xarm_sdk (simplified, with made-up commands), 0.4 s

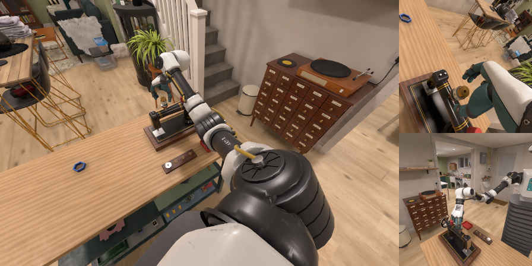R 601 -427 263, 0 0 -100, 94 33 0, 60, tips 15 9 124, 24 84 126, 7 84 125, -10 40 65, -22 39 58. Base. Head -49 49. Camera 45 -64 731, 43 -50 -76, -76 -65 0
arm.set_servo_cartesian([601.1, -427.4, 262.7, 179.8, -0.1, 109.3])
arm.set_gripper_position(531)
arm.move_thumb(14.9, 9.1, 124.2)
arm.move_index(23.5, 83.8, 125.5)
arm.move_middle(6.6, 84.4, 125.4)
arm.move_ring(-9.9, 40.4, 65.3)
arm.move_little(-21.7, 39.1, 58.3)
base.move(0.0, 0.0, 0.0)
head.move(-49.2, 48.8)

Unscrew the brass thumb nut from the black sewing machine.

arm.set_servo_cartesian([604.1, -428.7, 290.1, 179.8, -0.2, 108.8])
arm.set_gripper_position(533)
arm.move_thumb(15.0, 9.3, 124.2)
arm.move_index(23.6, 84.6, 125.5)
arm.move_middle(6.5, 84.5, 125.3)
arm.move_ring(-10.0, 40.4, 65.4)
arm.move_little(-20.7, 39.1, 60.0)
base.move(0.1, 0.0, 0.0)
